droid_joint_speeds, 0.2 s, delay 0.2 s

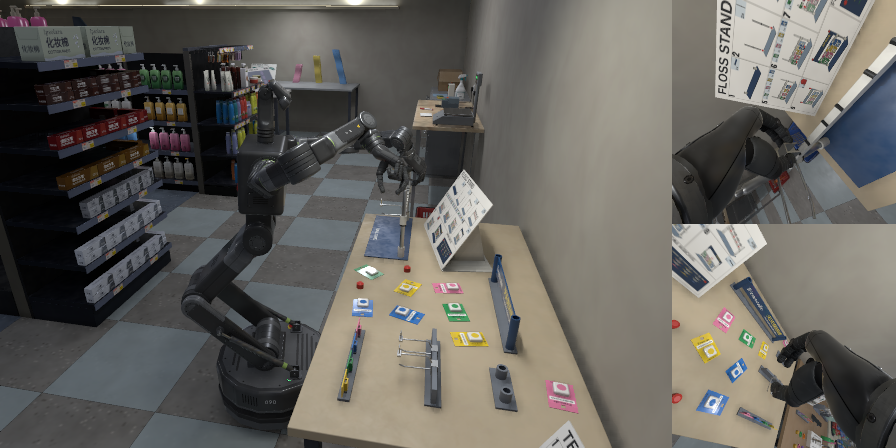R joints 144 59 -115 113 75 -102 48, 431 -376 352, -11 -45 -89, 97 -26 0, 32, tips 15 23 124, 23 70 126, 7 70 125, -10 41 66, -22 39 59. L joints 93 13 -74 67 52 -99 17, 609 121 216, -12 53 -84, -92 26 30, 14, tips 15 -31 124, 23 -60 125, 6 -60 125, -10 -43 56, -22 -41 51. Torso joints 278. Base. Camera 181 -1730 827, 5 92 -40, 100 -5 1

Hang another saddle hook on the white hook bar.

[0.00, 0.00, 0.00, 0.00, 0.00, 0.00, 0.00, 0.67, 0.000, 0.000, 0.000, 0.000, 0.000, 0.000, 0.000, 0.000, 0.000, 0.000, 0.000, 0.000, 0.000, 0.000, 0.000, -0.04, 0.01, -0.01, 0.02, -0.02, 0.03, 0.02, 0.99, 0.000, 0.000, 0.000, 0.000, 0.000, 0.000, 0.000, 0.000, 0.000, 0.000, 0.000, 0.000, 0.000, 0.000, 0.000, 0.000, 0.000, 0.000, 0.00]
